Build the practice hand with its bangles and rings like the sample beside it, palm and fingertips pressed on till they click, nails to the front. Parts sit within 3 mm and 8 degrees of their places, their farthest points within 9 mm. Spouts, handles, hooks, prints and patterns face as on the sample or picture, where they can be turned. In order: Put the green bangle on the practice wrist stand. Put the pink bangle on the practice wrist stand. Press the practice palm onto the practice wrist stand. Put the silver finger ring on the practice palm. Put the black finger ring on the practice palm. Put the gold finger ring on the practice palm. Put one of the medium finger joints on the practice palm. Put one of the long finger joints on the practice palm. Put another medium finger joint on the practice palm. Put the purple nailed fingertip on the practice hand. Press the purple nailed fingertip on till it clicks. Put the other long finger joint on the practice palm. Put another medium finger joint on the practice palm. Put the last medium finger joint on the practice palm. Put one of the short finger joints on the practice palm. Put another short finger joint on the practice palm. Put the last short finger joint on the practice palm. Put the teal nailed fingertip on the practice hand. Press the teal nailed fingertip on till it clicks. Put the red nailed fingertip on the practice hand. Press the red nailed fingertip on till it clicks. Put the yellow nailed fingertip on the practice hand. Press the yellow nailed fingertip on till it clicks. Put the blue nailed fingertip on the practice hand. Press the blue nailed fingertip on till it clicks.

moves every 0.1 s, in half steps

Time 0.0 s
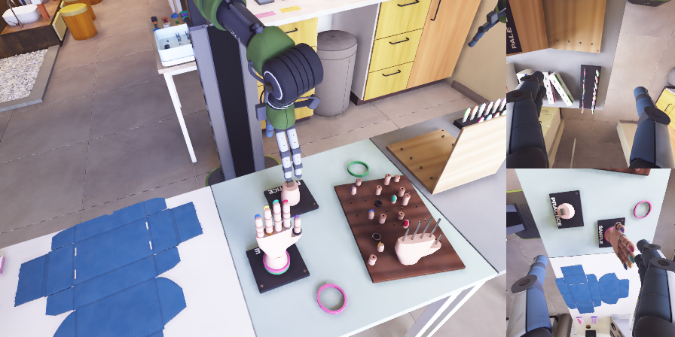C545 R504618377500600501530501405126t500425646i512574647m488574647e466530429 L666617467500600500470500596126t500575645i512426647m488426647e602530493

R494496506 L493496505
R504502489491500495500 L494496503
R521510463478500485500 L496498503e485562506
R521514454475496484500e487584518 L491498495500504500500e477588508
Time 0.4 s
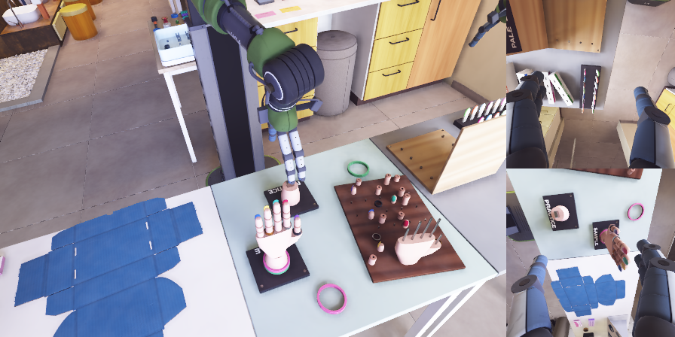C545 R506619373503600495530494405126t500425646i512574647m488574647e466533430 L667617467500600500471500596126t500575645i512426647m488426647e601533493

R509508464478488485500e485588519 L480498486499512502500e469600503
R490506474485474489500e484578516 L464498470500526504500e461584492
R477502476487460490500e484544507 L451498452500542504500e458560476
R466502474488448493500e485530503 L442498435502554505500e452546466
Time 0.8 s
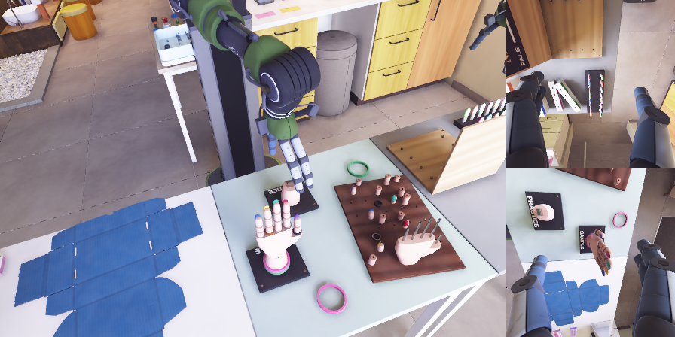C545 R507620368510599488540484410126t500425646i512574647m488574647e463546432 L663618462497600500482499598126t500575645i512426647m488426647e595549492

R462500474487440495500e486528501 L432498425504562505500
R459500475489434496500e485526503 L422500422505566503500
R458500476489432499500e485524503 L415502422506566501500
R455500482493432501500e485524503 L405502424504568500500
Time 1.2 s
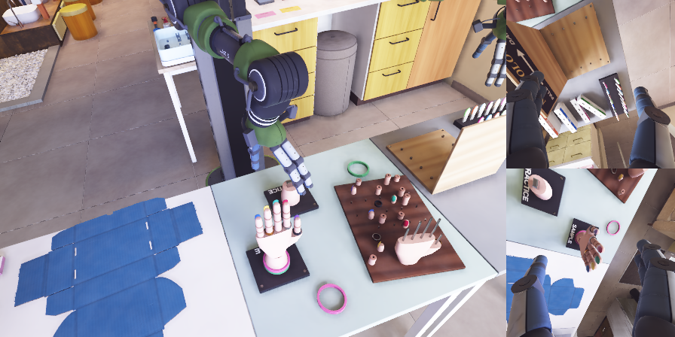C545 R501621362519597487571477433126t500425646i512574647m488574647e460552433 L650619448496600505522496597126t500575645i512426647m488426647e585559487

R452500487494432503500e484528505 L394502427504568500500
R450498490495432504500 L383498430503568499500
R447498496495430504500 L374496434500566500500
R444496501497430505500 L367492439498566499500
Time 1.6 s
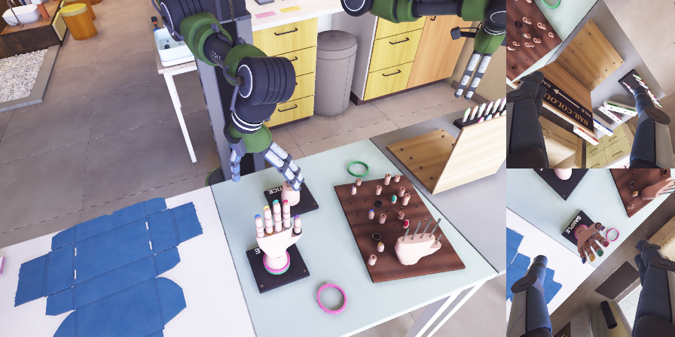C545 R494621360521597491589477461126t500425646i512574647m488574647e456558435 L635619437498600507553495585126t500575645i512426647m488426647e570573484

R441494508498430508500 L365490442497564501500
R438490513499432506500 L363488446496562503500
R435490518499432506500 L363486450496560503500
R433488524498432503500 L362486452496560503500
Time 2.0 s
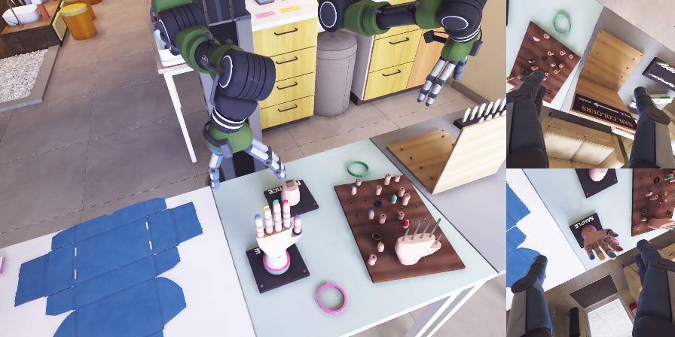C545 R484620362520598499598480503126t500425646i512574647m488574647e452569439 L611617427500600505582497558126t500575645i512426647m488426647e555583486

R429488531498430503500 L361484454496560503500
R427486537497430501500 L360484455496558503500
R426484541497430501500 L359484457496558503500
R424484545496432500500 L357484461496556503500
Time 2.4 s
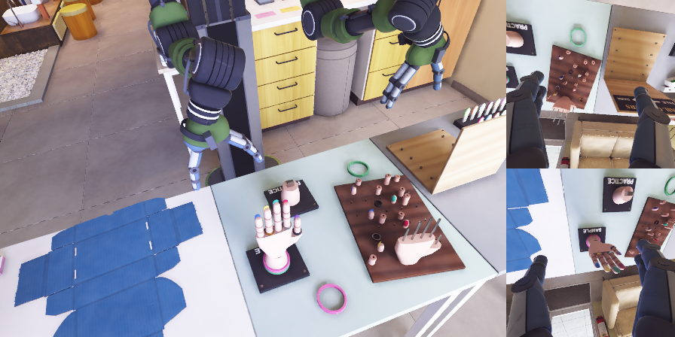C545 R472618367519598505589481540126t500425646i512574647m488574647e444581447 L588615419501600503596498528126t500575645i512426647m488426647e543589488

R425482547496432500500 L358484463496556503500
R426484550495432502500 L363486466496554503500
R427482548492432502500 L370486470496550503500
R429484549491432504500 L387490476496542503500
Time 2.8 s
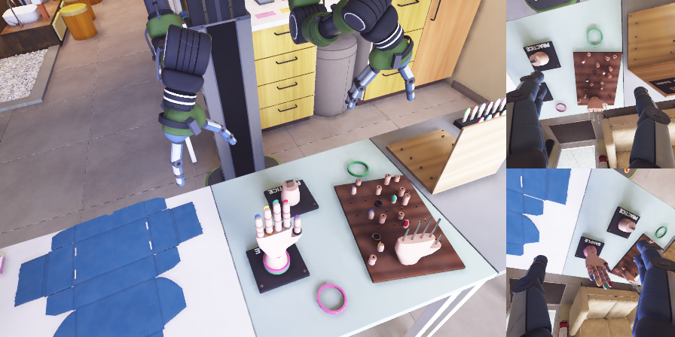C545 R460615374516598508568483571126t500425646i512574647m488574647e436590456 L566613413501600501600499499126t500575645i512426647m488426647e533593490

R430484548490432506500 L411490482496534503500
R431484549489432508500 L441494490496522503500
R434486548488432509500 L468496496
R439488548487434511500
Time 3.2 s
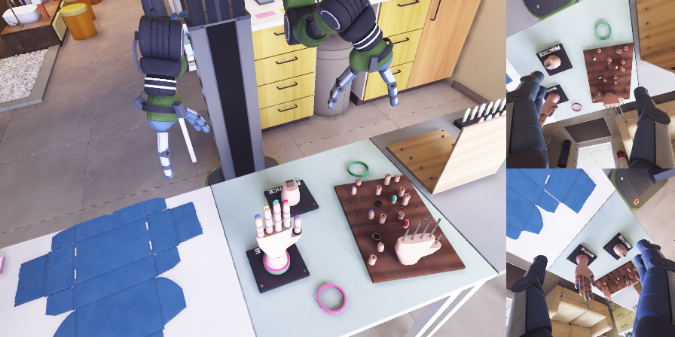C545 R449613382509599507537490593126t500425646i512574647m488574647e430597466 L557612411500600500599500486126t500575645i512426647m488426647e529594491

R445490545486438513500
R455492539488448514500
R466496531489460512500
R478498522493474508500
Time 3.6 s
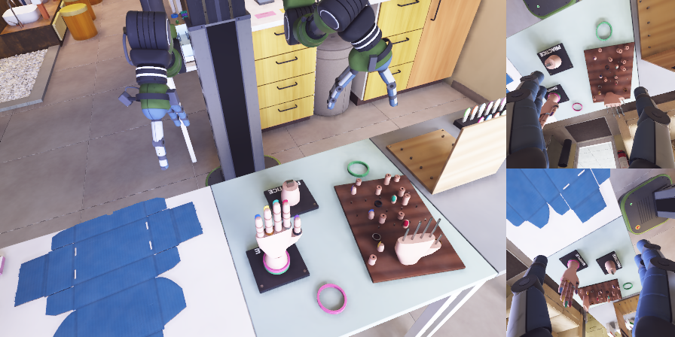C545 R442612387501600501509499600126t500425646i512574647m488574647e425602475 L556612410500600500599500486126t500575645i512426647m488426647e529594490

R488500514497486505500
R494498506
hold
hold
hold
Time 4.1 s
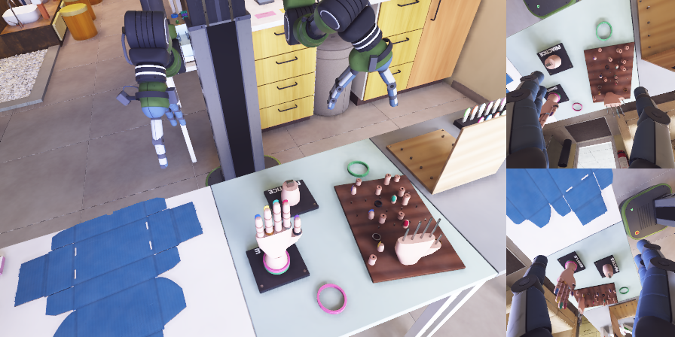C545 R441612388499600500505500600126t500425646i512574647m488574647e424603477 L557612410499600500599500486126t500575645i512426647m488426647e529594490

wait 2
R500498504 L500498504
L501498507
R500498504
R500498504 L500498504
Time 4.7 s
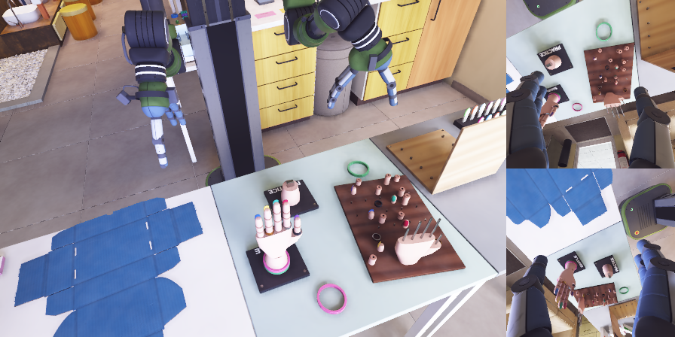C545 R441612388499600500505500600126t500425646i512574647m488574647e424603477 L557612411499600500599500486126t500575645i512426647m488426647e529594491

hold
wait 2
R501502503 L501502503
R501514503e501514498 L501514503e500514496
R501530503e500532496 L501530503e500530496
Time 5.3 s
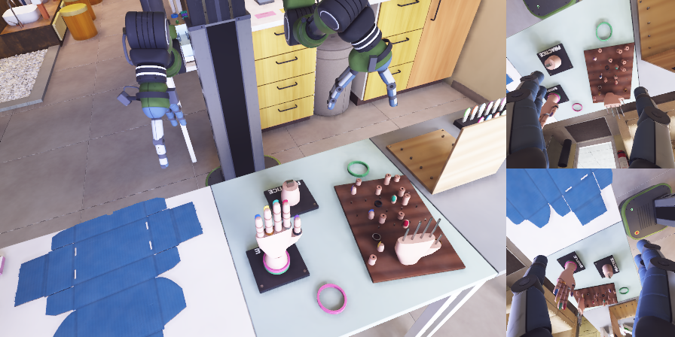C545 R441613389499600500505500600126t500425646i512574647m488574647e424603477 L557613411499600500599500486126t500575645i512426647m488426647e529594491

R499548502e501548498 L501548503e499548497
R499560502e499556502 L499562502e500554500
R499564502e499556502 L499564502e500556500
R499560502e499556502 L499560502e500556500
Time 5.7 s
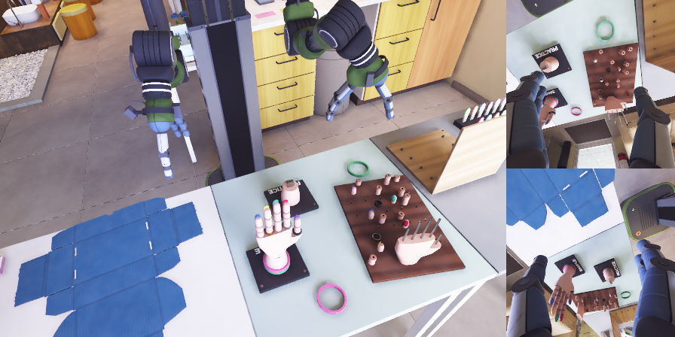C545 R441623389499600501505499600126t500425646i512574647m488574647e424611477 L557623411499600500599501486126t500575645i512426647m488426647e529603491

R501554503e501554498 L499554502e501554498
R501554503e501554498 L501554503e501554498
R501552503e501554498 L501552503e501554498
R499552502e499554497 L501552503e501554498
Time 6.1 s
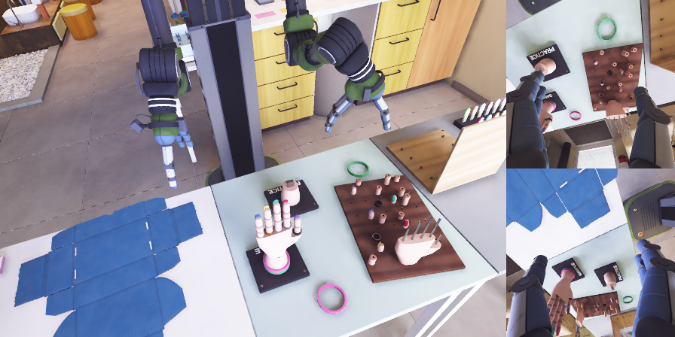C545 R441632389499600500505500600126t500425646i512574647m488574647e424620478 L557632411499600500599500486126t500575645i512426647m488426647e529611491

R499552502e500554496 L501552503e499554497
R499552502e500554496 L499552502e499554497
R501546503e501554494 L499546502e500552496
R501534503e502544492 L499534502e501544494
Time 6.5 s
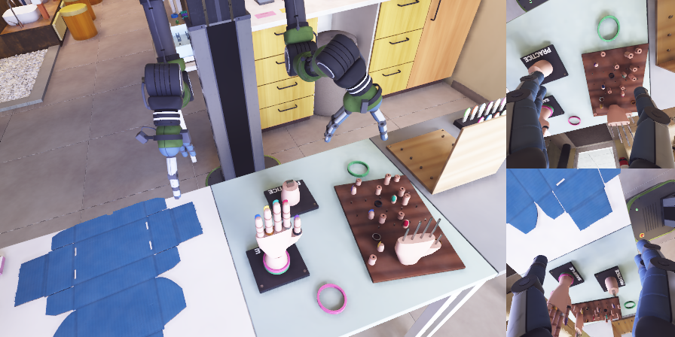C545 R441640389500600501505499600126t500425646i512574647m488574647e424629477 L557640411499600500599500486126t500575645i512426647m488426647e529620491

hold
hold
hold
hold
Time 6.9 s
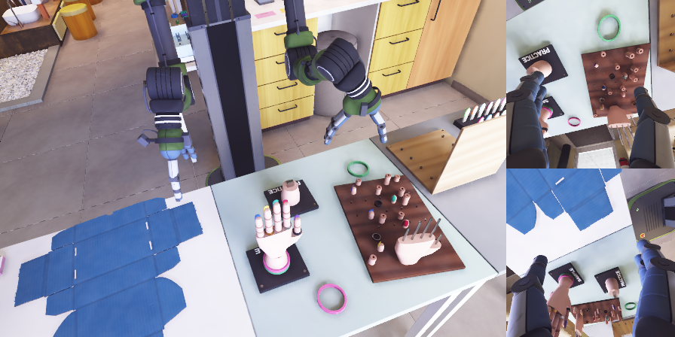C545 R441642389500600500505500600126t500425646i512574647m488574647e424633477 L557641411499600500599500486126t500575645i512426647m488426647e529624491

L505506512t500493500i500507500m500507500
L512516520t500488500i500512500m500512500
L523540536t500489500i500511500m500511500
L532568550t500490500i500510500m500510500
